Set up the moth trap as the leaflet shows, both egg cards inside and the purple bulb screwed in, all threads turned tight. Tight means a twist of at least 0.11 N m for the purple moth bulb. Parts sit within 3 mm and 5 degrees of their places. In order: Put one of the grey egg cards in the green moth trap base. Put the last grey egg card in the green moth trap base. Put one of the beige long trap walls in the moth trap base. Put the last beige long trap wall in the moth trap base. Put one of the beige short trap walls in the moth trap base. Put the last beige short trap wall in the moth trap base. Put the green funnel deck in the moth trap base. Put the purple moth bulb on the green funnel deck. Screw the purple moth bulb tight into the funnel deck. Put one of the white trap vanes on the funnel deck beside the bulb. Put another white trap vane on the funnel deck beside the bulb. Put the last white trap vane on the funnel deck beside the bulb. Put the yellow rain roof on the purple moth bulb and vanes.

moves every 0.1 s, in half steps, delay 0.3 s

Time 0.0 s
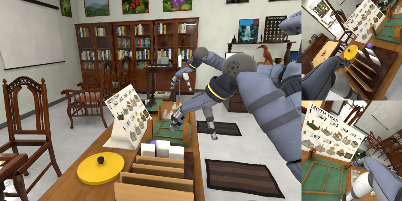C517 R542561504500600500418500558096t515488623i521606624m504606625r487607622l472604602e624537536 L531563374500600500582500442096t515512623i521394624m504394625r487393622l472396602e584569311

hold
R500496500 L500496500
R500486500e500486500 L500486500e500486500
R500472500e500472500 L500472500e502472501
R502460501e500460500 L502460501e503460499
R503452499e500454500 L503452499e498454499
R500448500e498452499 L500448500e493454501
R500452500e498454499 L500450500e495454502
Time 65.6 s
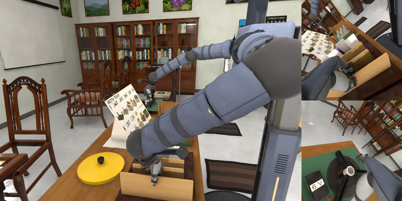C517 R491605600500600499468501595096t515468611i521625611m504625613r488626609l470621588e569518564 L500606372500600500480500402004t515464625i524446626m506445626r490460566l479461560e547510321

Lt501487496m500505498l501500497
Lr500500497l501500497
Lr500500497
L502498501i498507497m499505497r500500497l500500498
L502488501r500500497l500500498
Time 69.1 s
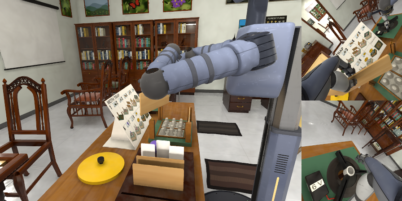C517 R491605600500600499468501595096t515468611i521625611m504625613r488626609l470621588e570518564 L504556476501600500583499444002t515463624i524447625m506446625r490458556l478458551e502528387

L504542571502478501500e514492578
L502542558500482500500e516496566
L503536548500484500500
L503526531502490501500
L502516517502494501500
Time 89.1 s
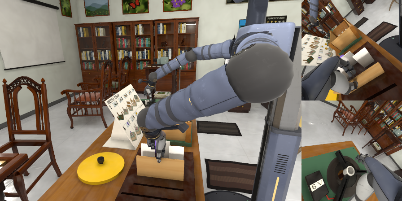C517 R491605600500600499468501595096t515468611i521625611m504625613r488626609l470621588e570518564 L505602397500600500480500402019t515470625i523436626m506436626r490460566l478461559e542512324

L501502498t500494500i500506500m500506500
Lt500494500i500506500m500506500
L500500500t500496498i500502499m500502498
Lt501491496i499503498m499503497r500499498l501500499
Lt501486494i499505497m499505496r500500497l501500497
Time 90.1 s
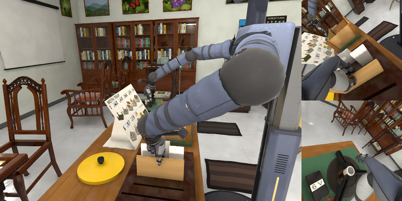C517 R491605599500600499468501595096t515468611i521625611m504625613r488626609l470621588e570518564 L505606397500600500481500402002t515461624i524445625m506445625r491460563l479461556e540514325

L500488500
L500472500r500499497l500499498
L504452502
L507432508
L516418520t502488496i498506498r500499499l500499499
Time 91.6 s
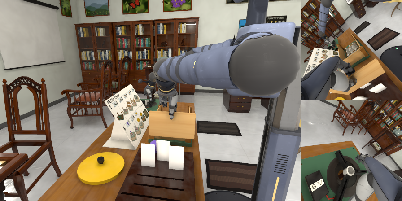C517 R491605599500600499468501595096t515468611i521625611m504625613r488626609l470621588e570518564 L520567419500600500480500402002t515461624i523445626m506445625r490458556l478458551e543509323

L546500599
L542500598
L539498599
L532498602e432506620
L524500605502500501500e445506625
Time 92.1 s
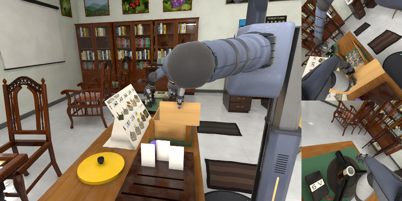C517 R491605600500600499468501595096t515468611i521625611m504625613r488626609l470621588e569518564 L532566446500600499479499402002t515461624i523445626m506445625r490458556l478458551e519510342

L517500605e458508621
L510498606e471508619
L507500607e480504615
L507498607
L505498608502502501500
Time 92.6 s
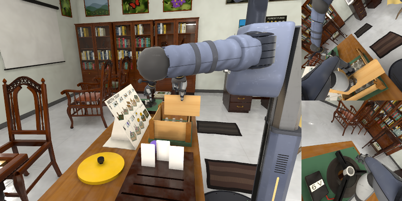C517 R491605600500600499468501595096t515468611i521625611m504625613r488626609l470621588e569517564 L539566475500600499479499402002t515461624i523445626m506445625r490458556l478458551e501513375

L505500608
L504502605
L501502601
L494506597e523502583
L491510591
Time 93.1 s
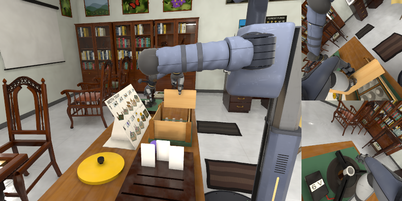C517 R491605600500600499468501595096t515468611i521625611m504625613r488626609l470621588e570518564 L540566504500600499478499402002t515461624i523445626m506445625r490458556l478458551e499514406

L488512580
L488512567501500498500
L488508546
L492504527502500501500
L496502511
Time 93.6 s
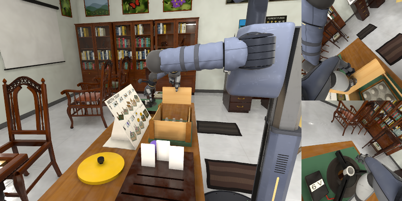C517 R491605600500600499468501595096t515468611i521625611m504625613r488626609l470621588e569518564 L539569529500600499478499403002t515461624i523445626m506445625r490458556l478458551e506516429

hold
hold
L497504496507502499500
L497508494513502498500
L497512494511500497500
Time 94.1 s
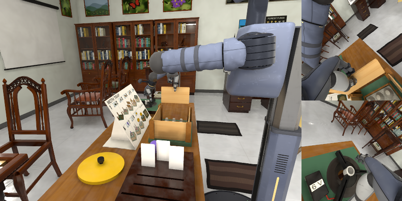C517 R491605600500600499468501595096t515468611i521625611m504625613r488626609l470621588e569518564 L538570535500600500478500403002t515461624i523445626m506445625r490458556l478458551e509517435

L500516496506500497500
L501514498
L500510500t501489496i499507497r500499499
hold
hold
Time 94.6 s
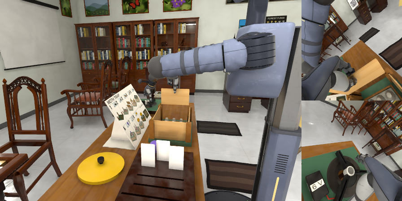C517 R491605599500600499468501595096t515468611i521625611m504625613r488626609l470621588e569518564 L538573534502600507477507403002t515461624i523445626m506445625r490458556l478458551e507521431

hold
hold
L502500501498496504500
L502500501497494505500
L502498501499496506500e501486507
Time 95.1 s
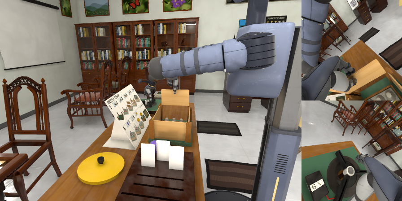C517 R491605600500600499468501595096t515468611i521625611m504625613r488626609l470621588e570518564 L537574534502600507477507403002t515462624i524445625m506445625r490457556l478458551e507522431

hold
L500498500500500500500
hold
hold
L502500501
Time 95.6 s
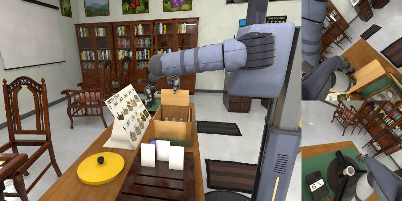C517 R491605600500600499468501595096t515468611i521625611m504625613r488626609l470621588e570518564 L537574534498600506480505402002t515462624i524445625m507445625r490457556l478458551e508520432

L503502499
L503506499
L503508499500498500500
L500508500
L500508500
L500510500
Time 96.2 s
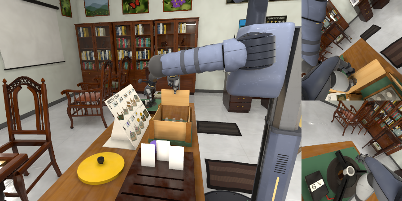C517 R491605600500600499468501595096t515468611i521625611m504625613r488626609l470621588e570518564 L538574534499600506480505402002t515462624i524446625m507445625r490457556l478458551e508521432

L500510500
L500508500
L501506498
L501506498
hold
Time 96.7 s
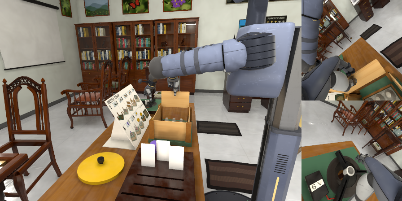C517 R491605600500600499468501595096t515468611i521625611m504625613r488626609l470621588e570518564 L538577534499600506480505402002t515462624i524446625m507445625r490457556l478458551e508522432

hold
hold
L500506500
L500516500e504518500
L500526500e508536498
L500532500e509540496
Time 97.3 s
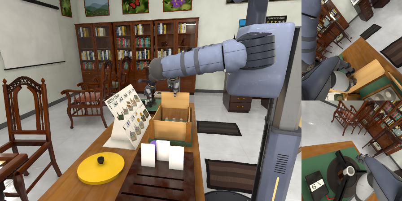C517 R491605600500600499468501595096t515468611i521625611m504625613r488626609l470621588e570518564 L538579534499600506480505402002t515462624i524446625m507445625r490457556l478458551e508523432

L500542500e514548496
L500550500e516550495
L501556498t502489497m499506497e516544495
L501556498
L500550500
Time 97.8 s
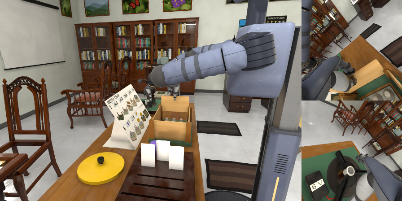C517 R491605600500600499468501595096t515468611i521625611m504625613r488626609l470621588e569518564 L538586534499600506480505402002t515462624i524446625m507445625r490457556l478458551e511532432

L500542500e515532497
L500530500e515532494
L500516500e512524495
L500506500e505512498
hold
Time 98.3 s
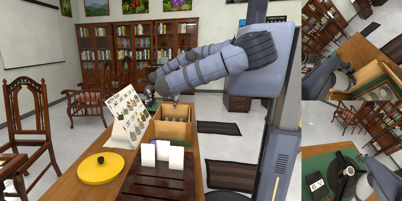C517 R491605600500600499468501595096t515468611i521625611m504625613r488626609l470621588e569518564 L538600534499600506480505402002t515462625i524446625m506445625r490457556l478458551e515542431

hold
hold
R501510498 L499502497t501494498i499503499m500503499
R502522496 Lt500499500i500499500m500500501
R502534496 Lt500502500i500498500m500498500
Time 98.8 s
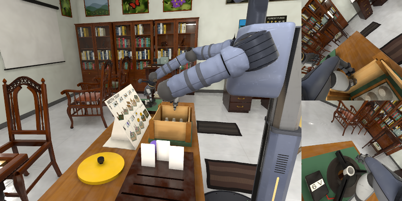C517 R491605599500600499468501595096t515468611i521625611m504625613r488626609l470621588e569518564 L538602534499600506480506402002t515462625i524446625m506445625r490457556l478458551e516545431

R501540498t500504502i500496503m500496503r500496503l501496504 L500500500t500503500i500497500m500497500
R500534500502500501500t500506504i500495504m500495504r500495504 L500490500t500504500i500496500m500496499
R501522498t500505503i500495504l501496504 L500476500500502500500t500507500i500493500m500493500r500501502l500501501
R502510501i500495504m500496504r500496504l501496503 L500460500r500502506l501502505
R500502500i500495504m500495504r500495503l500496504 L500448500r500502506l500501504
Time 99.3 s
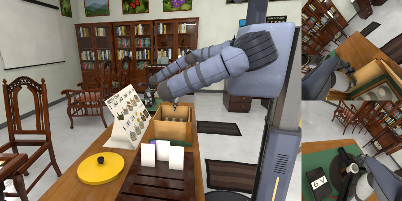C517 R492613599500600499468501595096t515470612i521623613m504623614r488624610l471619590e568522562 L538602534499600506480505402007t515465625i524443625m506442626r490457556l478458551e516545431

Rt500501501i500494504m500495504r500495504l500496503 L501454498t500501500r500502504l501502504
Rt500503502i500493504m500494503r500497502l500496504 L500468500r500500504l500501504
Rt500504502i500493504m500494503r499500500l500495503 L500484500l501501504
Rt500504502i500499500m500494503r500500499l500495504 Lr500500502
Rm500495503l500495504 Lr500500502
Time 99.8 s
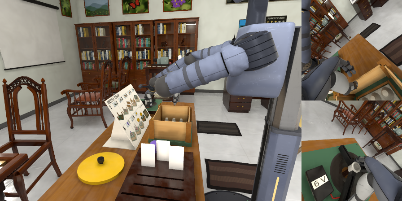C517 R492615599500600500468500595096t515475615i521615619m504615621r488618615l472613596e568524561 L538592534499600506480505402020t515471625i524437625m506436626r490460562l478461556e514541431

Rt500498499i500499500m500495502l500495504 Ll500500501
Rt500505502i500494503m500499500
Rt500517506i500488505m500496500r500498501
Rt501528507i499483505m500492500r500497501
Rt501529506i499481505m500490501r500496502
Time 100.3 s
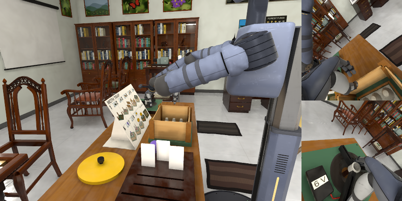C517 R492615599500600500468500595096t515478617i521613620m504610624r488618615l472606601e568524561 L538590534499600506480505402020t515471625i524437625m506436626r490460566l479461559e513540431

Rt501529506i499480506m500487502l500499501
L500500500
R500500500m501487502r500496502 L499498497500498500500t500503500i500496501m500497500
R500492500 L493496487500496500500t500512500i500488501m500488500
R500478500 L488492473500490500500t500519500i500480500m500481500
R501452503 L480486445500482500500m500484500
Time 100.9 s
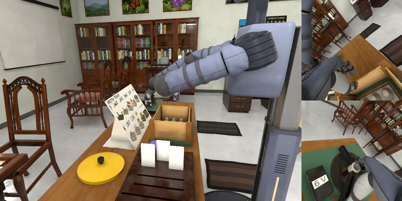C517 R491614599499600500468500595096t514482619i521611621m503609624r488617615l472602603e568524561 L538590534499600506480505402020t515471625i524437625m506436626r490460566l479461560e513540431

R504428502 L473480421498476499500
R509404505 L466476408498472499500
R517394511t497527504r499496502 L464476405498470499500e474492410
R521394516 L465480403498470499500
R525400512m502486502r499495502 L465486403496470498500
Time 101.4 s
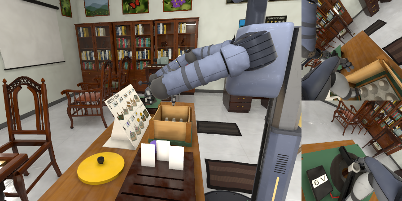C517 R492606599500600500468500595096t517482620i522612621m503609624r488617616l472602604e570518565 L533588523498600505492505400058t514489625i524416625m506416626r490460566l479461560e509540419

R533414498 L463492402496470498500
R543432480t496525504i499478506m503485502r500494502 L463498402498470499500
R555458458500502500500 L464500400498468499500
R564478442t495525503m503484502 L463500402496468498500e512492408
R563492427e549496518 L462504404496470498500e516486408
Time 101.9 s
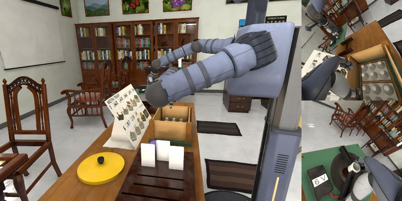C517 R498580602500600500468500595096t517483621i521613621m503610624r488617616l472602604e582502573 L523583497498600504521504402060t514490625i524416625m506416626r490460566l479461560e505540394

R554494418501502498500e536504513 L463512406498470499500e524488411
R542498407e515500506 L466526408498472499500e531494414
R533498399t495524503i498478506r499495502e496496498 L467538411498472499500e536498422
R525498397500500500500e483494493 L468550414498472499500e540500428
R521498395e470492488 L469554416498474499500
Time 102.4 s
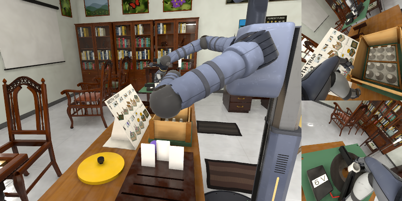C517 R514575586500600500470500595096t516483621i522612621m504610624r488617616l472602604e596498579 L513584471499600502549502413060t514490625i524416625m506416626r490460566l479461560e510538368

R521498395 L470554422498476499500
R521498395 L471550429498478499500
R521498395t495523503m503483502r499494502 L479538447498484499500
R521498395 L487524465498490499500
R520500397500502500500e431494460 L495510484500494500500
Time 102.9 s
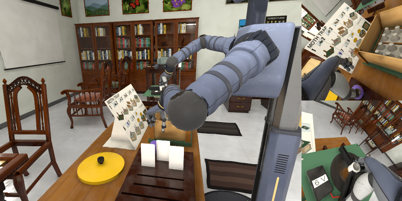C517 R521575558500600500470500595096t516483621i522612621m503610624r488617615l472602604e591496577 L504597447500600501569501428060t514490625i524416625m506416626r490460566l479461560e521538348

R519502399e426492452
R517506402e430504452
R517512407e434516450
R514516412t495522503i497478506e436522446
R513520414e437524440
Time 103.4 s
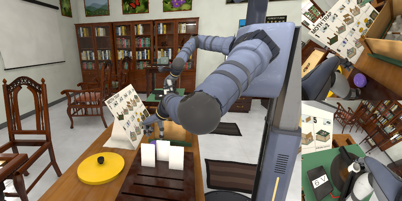C517 R527575530499600500471500596096t515483621i522612621m504610624r488617615l472602604e574496568 L501603439500600500576500434060t514490625i524416625m506416626r490460566l479461560e525537343

R512524415e437514431
R510524421e441504424
R508520431e451494427
R508516445e465500444
R504508463500500500500t495521503i498477506m504482502e478506461
